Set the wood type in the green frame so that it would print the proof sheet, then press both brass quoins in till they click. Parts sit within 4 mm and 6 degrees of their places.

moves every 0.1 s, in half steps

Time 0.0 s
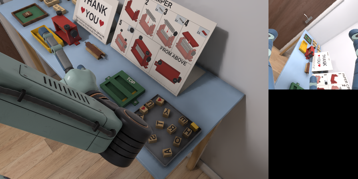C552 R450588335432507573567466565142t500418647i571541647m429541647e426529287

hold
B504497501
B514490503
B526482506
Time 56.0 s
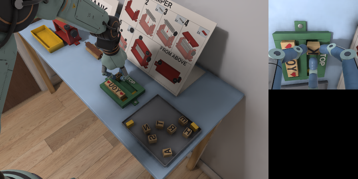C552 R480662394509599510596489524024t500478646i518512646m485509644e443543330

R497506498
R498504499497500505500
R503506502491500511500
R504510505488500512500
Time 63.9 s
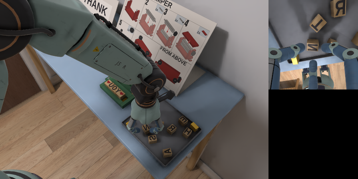C552 R504663336500600500499500400038t500473646i523513646m477513646e453536307

R500524500
R498518499
R498510499
hold
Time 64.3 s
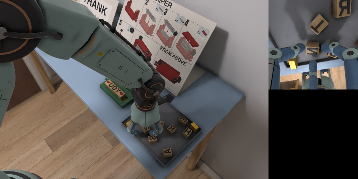C552 R504666336500600500499500400038t500473646i523513646m477513646e455537309

hold
Rt500504500i496498500m504498500
hold
Rt500504500i496498500m504498500
Rt500501500i499499500m501499500
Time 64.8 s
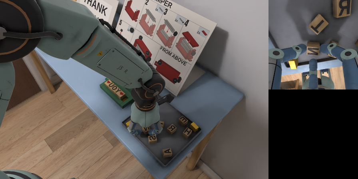C552 R504666336500600500499500400030t500477646i520512647m480511646e455537309

Rt500503499i495497498m505497498
hold
R500498500t500504499i495496498
R500484500t500504499
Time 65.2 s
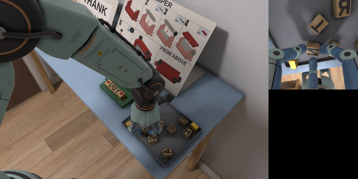C552 R504665336500600500499500400025t500477646i517512646m484509645e455537309

R500468504498496499500t500504499m501499500
R492454521498474499500
R484448542497450498500
R475464564495432497500
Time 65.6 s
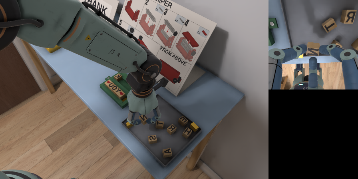C552 R502656342502600499524498403024t500478646i518512646m485508645e449534308

R469486582496422495500
R465500589498420496500
R466500587498420496500i497495499m501500500
R466500587500420496500
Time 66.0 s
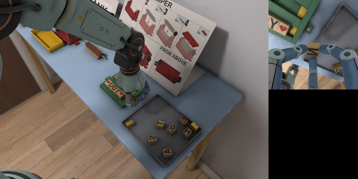C552 R494655361506600498576494435024t500478646i518512646m486508645e446535314

R465500589500420496500
R466500587501420494500
R467500585503420495500
R469504582503424495500
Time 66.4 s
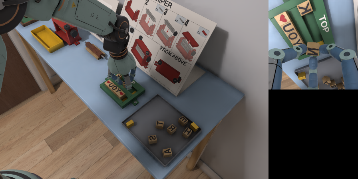C552 R487655380510599504599490490024t500478646i518512647m486508645e444537321

R470510576505430496500
R478516552504446498500
R490516529503466499500
R497510510502484501500i497494498
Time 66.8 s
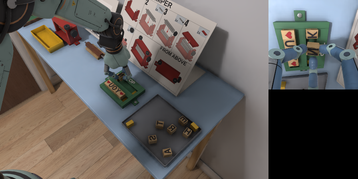C552 R483658390510599509596489524024t500478646i518512647m486508645e443541327

hold
R500500500
hold
R500502500501500498500
R500510500499496497500
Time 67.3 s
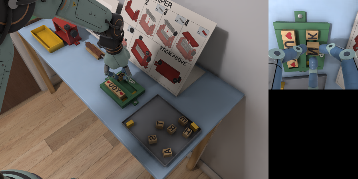C552 R483658390510599509596488525024t500478646i518511647m486508645e444541327

R500518500498492496500
R500520500498494496500
R500516500
R498508499
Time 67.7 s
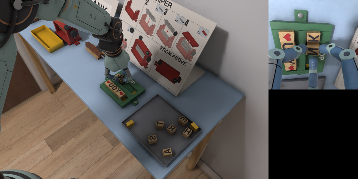C552 R483662390511599508595487529024t500477646i518511647m486508645e444543329

R498504496499500502500
R500506500493500508500
R504510505488500512500
R506512506487500513500
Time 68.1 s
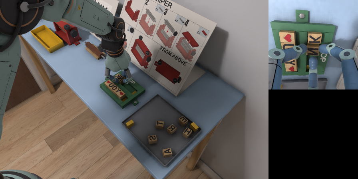C552 R483664390507600504595492529024t500478646i518511647m486508645e446545331

R504510505491500511500
R500506504494500506500
R497500505
R497500505
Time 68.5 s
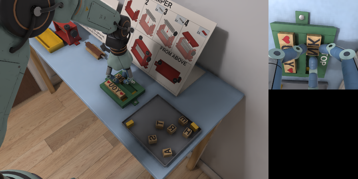C552 R483665391502600499596499530024t500477646i518511647m486508645e448548334

hold
R500500500
hold
Rt500503499i498496498
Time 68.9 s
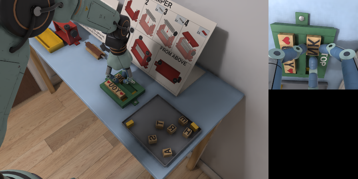C552 R483665392502600499596499530024t500477646i518511647m486508645e448548334

Rt500501500i499499500
Rt500499500i501501500m499501500
Rt500497500i503501500m497502500
Rt500496500i504502500m496502500
hold
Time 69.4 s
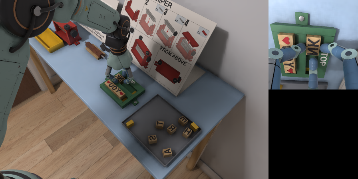C552 R483665392502600499596499530031t500474647i522513647m483510645e448548334

Rt500499500m495503501
Rm495503502
R500498500i501500500
R500484500500498500500m497502501
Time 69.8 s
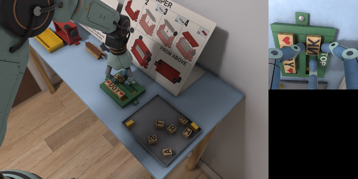C552 R483664392502600499595499530036t500473647i523513647m478513646e447548334

R503470495500490500500
R514462473502466501500
R528464447502440501500
R537478427499426502500
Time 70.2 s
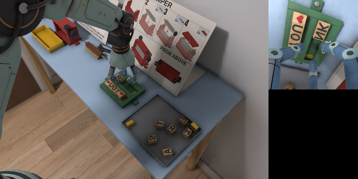C552 R487657384501600500581499558038t500473647i523513647m477514646e447543328

R544492417497420501500
R546498416498418499500
R545498418500418500500
R544500417500418500500
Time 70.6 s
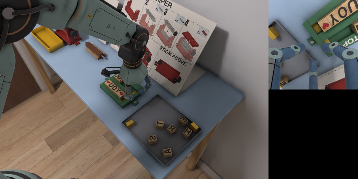C552 R497656366501600501533499594038t500473647i523513647m477514646e449539319

R545500415498418499500
R545500415498420499500
R545500415497420501500
R545500415497418501500
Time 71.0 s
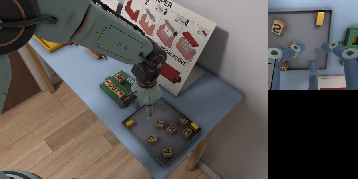C552 R506656347500600501473499596038t500473647i523513647m477514646e452537311

R545500415498418499500
R544500417498420499500
R544500419498420499500
R543502421498422499500
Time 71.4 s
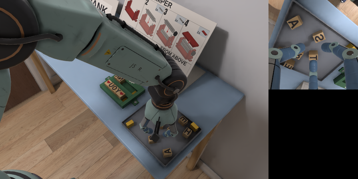C552 R516656329500600501423499564038t500473647i523513647m477514646e456536305

R538504425498426499500
R529506445498446499500
R518506466498466499500
R507504485498482499500
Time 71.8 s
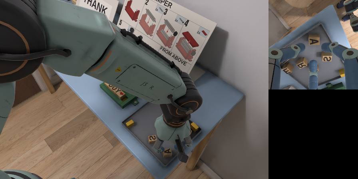C552 R522658318500600500406499533038t500473647i523513647m477514646e460537301

R502502497
R500500500
hold
R500502500
R498512499
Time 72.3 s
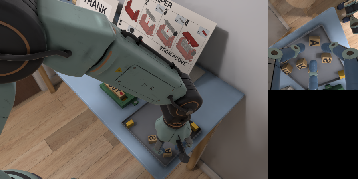C552 R522658318500600500405500532038t500473647i523513647m477514646e460537301

R495524497
R495530497
R498530499
R500524500
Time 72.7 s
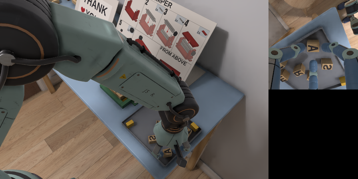C552 R521664318500600500405500532038t500473647i523513647m477514646e462539301

R500518500
hold
R500502500
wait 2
Rt500505500i495497500m504497500
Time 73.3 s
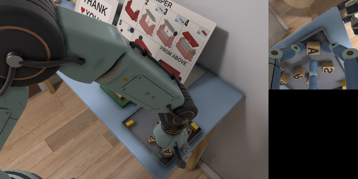C552 R521666318500600500405500532037t500473647i523513647m477513646e464541302

hold
Rt500505500m504497500
Rt500503499i496498498m503498499
Rt500504498i494496497m505498498
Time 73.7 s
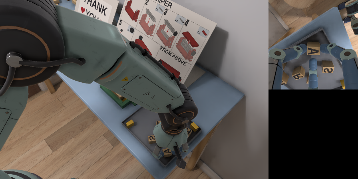C552 R521666318500600500405500532028t500478647i519512647m482510646e464541302

Ri495496497m503498498
R500490500t500505499i495495498m504498499
R500474500
R495460511500514500500t500505498
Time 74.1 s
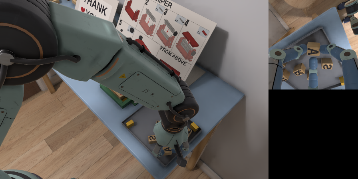C552 R521662318500600500406500534024t500479647i518512647m486508645e462539301

R487450529501542503500
R476456551500566504500t500503498i497495498m499501500
R466478568500578504500i498495499m498501501
R460494581501584505500t500502500
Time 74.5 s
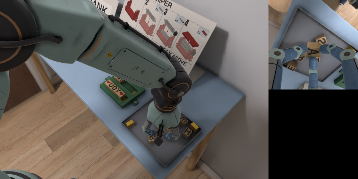C552 R515655330498600500434498575025t500478646i519512647m485509645e456536303

R459500583501586505500t500504499i496494498m500500499
R460500581504586505500m501499499
R458500580505586503500i496495498
R457500582505586503500i497495498m499500500
